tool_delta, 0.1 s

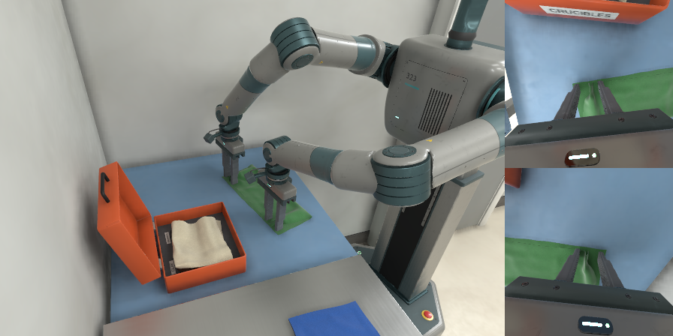R -67 728 992, 0 100 0, -54 0 84, 44. L 79 727 761, 0 100 1, -54 0 84, 44. Base. Camera 749, 1 57 82, 100 -2 0

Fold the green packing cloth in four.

R500510500500500500500 L500489499500500500500
